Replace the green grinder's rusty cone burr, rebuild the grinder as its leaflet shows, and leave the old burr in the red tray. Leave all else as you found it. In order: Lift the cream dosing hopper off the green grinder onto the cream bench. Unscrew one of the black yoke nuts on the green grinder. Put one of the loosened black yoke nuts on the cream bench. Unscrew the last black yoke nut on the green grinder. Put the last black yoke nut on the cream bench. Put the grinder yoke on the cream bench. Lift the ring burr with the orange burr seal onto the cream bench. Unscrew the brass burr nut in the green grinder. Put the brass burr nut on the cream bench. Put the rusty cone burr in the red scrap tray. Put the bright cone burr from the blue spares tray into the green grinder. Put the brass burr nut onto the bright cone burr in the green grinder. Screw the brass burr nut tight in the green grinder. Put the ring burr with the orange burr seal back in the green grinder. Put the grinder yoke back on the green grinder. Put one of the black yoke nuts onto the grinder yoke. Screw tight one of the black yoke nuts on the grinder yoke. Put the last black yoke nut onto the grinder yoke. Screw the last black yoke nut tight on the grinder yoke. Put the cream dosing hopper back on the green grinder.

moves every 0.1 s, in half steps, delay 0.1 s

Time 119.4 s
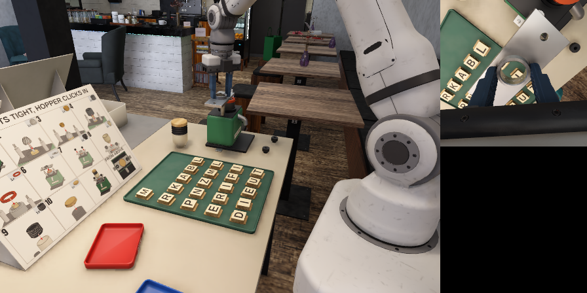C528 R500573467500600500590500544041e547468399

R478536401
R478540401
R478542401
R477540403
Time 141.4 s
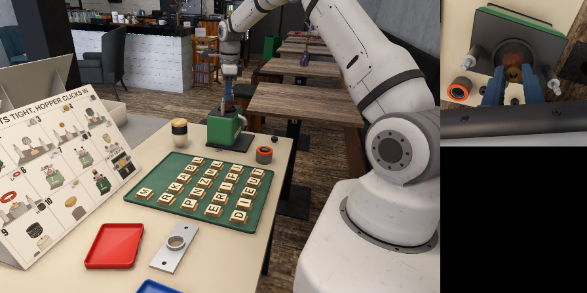C528 R508584503500600499472501596020e545490425

R500498500502384501500
R500498500500386500500
R500498500500386500500
R500498500500384500500
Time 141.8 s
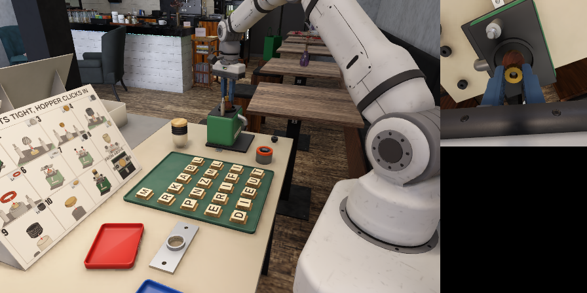C528 R508584503500600499409500540020e545490425

R500498500500384500500
R500498500500406500500
R500498500500452500500
hold
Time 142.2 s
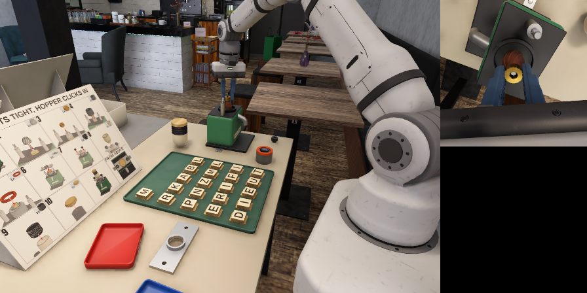C528 R508584503500600499403500477020e545490425

hold
R500500500502500501515
R500500500502500501508
hold
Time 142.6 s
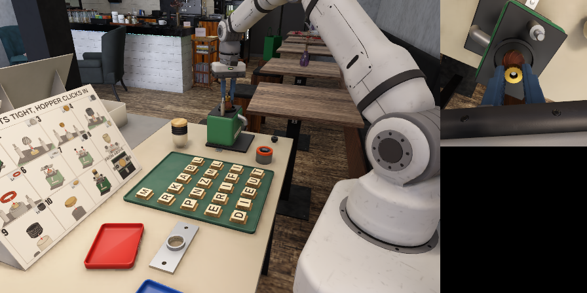C528 R508584503500600500403500476021e545490425

hold
R501498498500506500500
R501498498500544500500
R500500500500588500500
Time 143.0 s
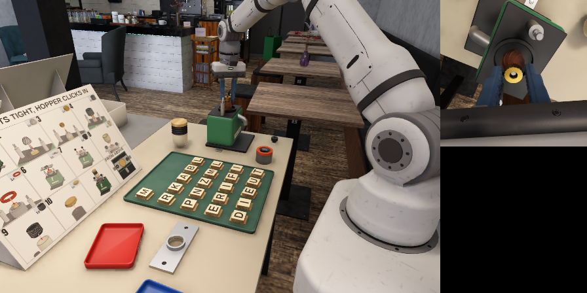C528 R508584503500600500400500490028e545490425

R500502500500610500500
R500500500499614502500
R500498500499616502500
R502498501500616500500
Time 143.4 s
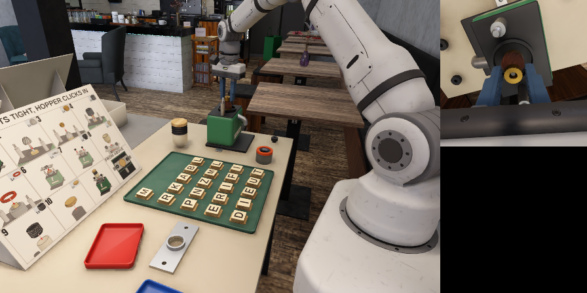C528 R508584503500600500427500568028e545490425

R500500500500616500500
R500500500499616502500
R500500500499616502500
R500500500500614500500
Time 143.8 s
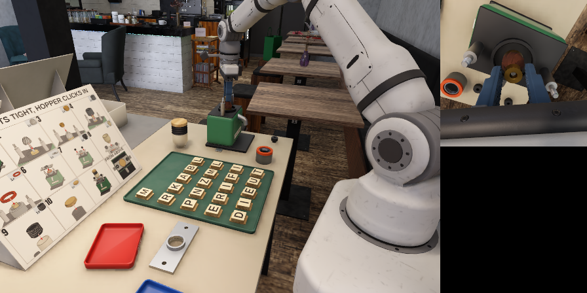C528 R508584503500600500506500600028e545490425

R500500500500614500500
R501500498499616502500
R503500499499616502500
R500498500499616502500
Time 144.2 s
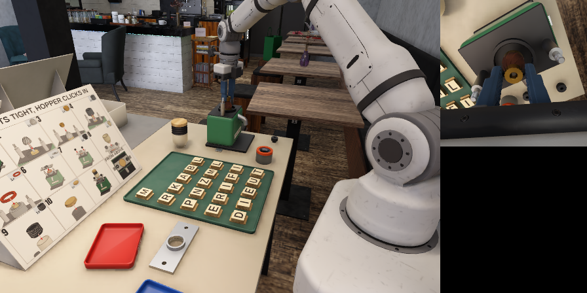C528 R508584503500600500580500560028e545490425

R500498500500616500500
R500500500500614500500
R500500500499614502500
R500500500499616502500
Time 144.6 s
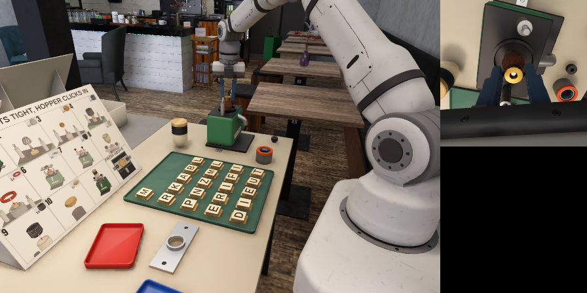C528 R508584503500600500597500477028e545490425

R500500500499616502500
R500500500500616500500
R500498500500616500500
R500498500500614500500
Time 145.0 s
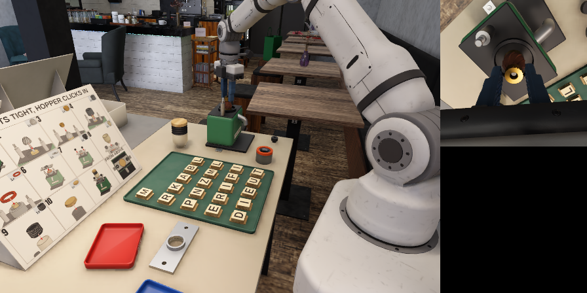C528 R508584503500600500544500410028e545490425

R500498500500614500500
R500500500500616500500
R501500498502616501500
R501500498502610501482
